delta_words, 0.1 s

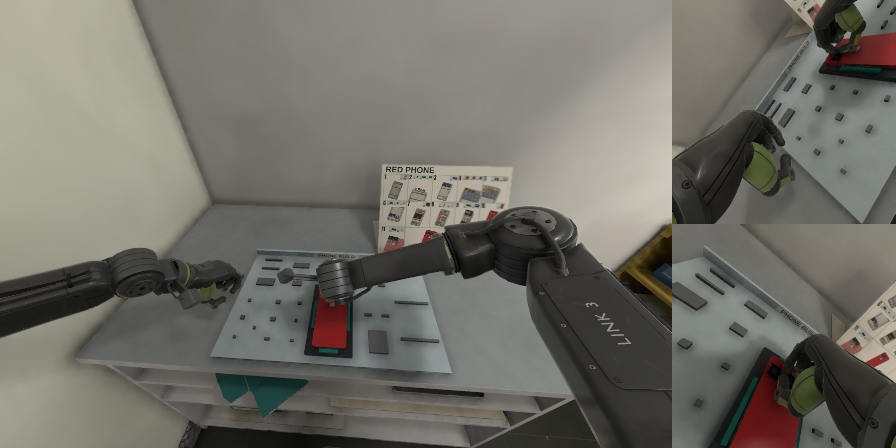R -15 526 370, -4 100 0, 7 0 100, 0, tips 18 38 105, 19 54 107, 6 44 73, -10 40 65, -21 39 59. L -268 488 332, 0 100 0, -49 1 -87, 5, tips 17 -32 107, 18 -61 108, 6 -43 75, -10 -40 67, -21 -39 60. Base. Camera 559, 0 61 79, 100 0 0

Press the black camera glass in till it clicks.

R right 1 up 1 away 1 tipright 2t499500501i500497500m500500501r500500501l500500500 L right 0 open 1t500500500i500500500m500500500r500500500l500500500 B500500500
